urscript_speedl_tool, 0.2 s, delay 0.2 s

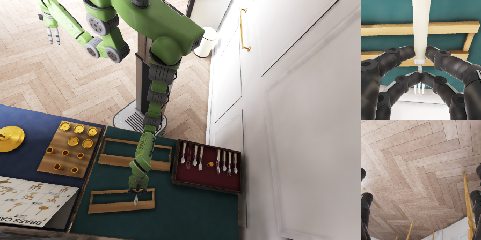R -637 911 983, -28 95 13, 33 23 -92, 126, tips 18 -74 147, 18 74 147, -18 74 147, -18 -74 147. L -6 1005 50, -2 94 -34, 100 1 -1, 8, tips 18 11 147, 18 -13 147, -18 -5 145, -18 6 146. Base. Camera 1100, 20 88 43, 97 -22 0

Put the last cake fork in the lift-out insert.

speedl(in_tool([0.000, 0.000, 0.000, 0.00, 0.00, 0.00]), a=5) # right
rq_move(0) # right
set_thumb([0.000, 0.000, 0.000]) # right
set_index([0.000, 0.000, 0.000]) # right
set_middle([0.000, 0.000, 0.000]) # right
set_ring([0.000, 0.000, 0.000]) # right
speedl(in_tool([0.080, 0.203, -0.082, 0.01, -0.02, 0.09]), a=5) # left
rq_move(255) # left
set_thumb([0.000, 0.000, 0.000]) # left
set_index([0.000, 0.000, 0.000]) # left
set_middle([0.000, 0.000, 0.000]) # left
set_ring([0.000, 0.000, 0.000]) # left
set_base([0.000, 0.000, 0.00])
